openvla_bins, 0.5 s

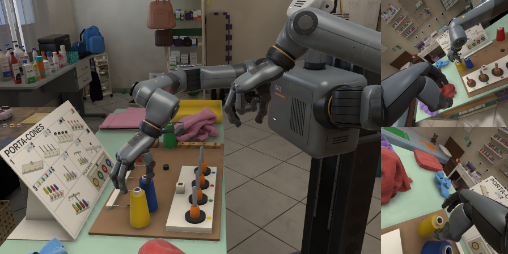R -147 150 933, 1 93 37, -84 21 -50, 56, tips 17 10 123, 27 83 125, 6 83 124, -13 40 66. L 132 -21 799, 3 93 37, 100 -6 7, 34, tips 17 -21 124, 26 -72 124, 6 -73 125, -13 -40 66. Camera 623, -3 -93 -37

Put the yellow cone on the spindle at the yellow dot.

129 144 135 128 128 128 116 128 133 128 128 123 128 128 123 128 128 128 128 128 128 128 128 128 128 91 128 128 128 128 128 128 128 128 128 128 128 128
